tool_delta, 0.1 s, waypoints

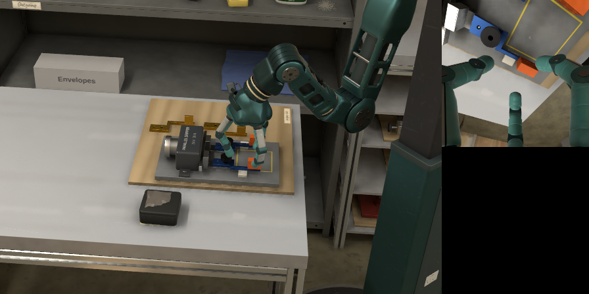R 93 941 1369, 2 100 0, 100 -2 -8, 60, tips 0 -39 152, 33 19 153, -33 19 152. Base. Camera 1925, 2 56 83, 100 -3 0

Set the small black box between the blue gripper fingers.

R482478490500500500532t500482500i516509500m484509500 B500500500
